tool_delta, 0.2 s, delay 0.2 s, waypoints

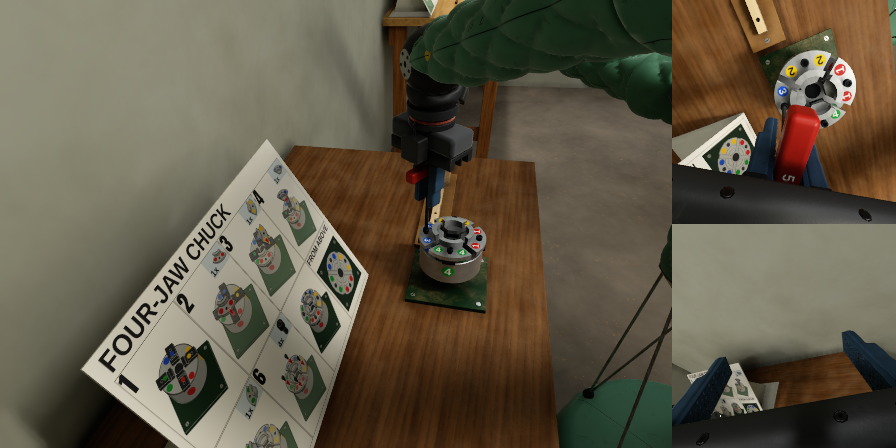R 176 108 997, -94 29 -15, -3 37 93, 110. L 109 419 599, -1 100 0, 64 0 -77, 15. Camera 1416, -5 61 79, 100 8 0

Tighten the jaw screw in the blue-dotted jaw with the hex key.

R500500500500500500500 L500500501501501605486
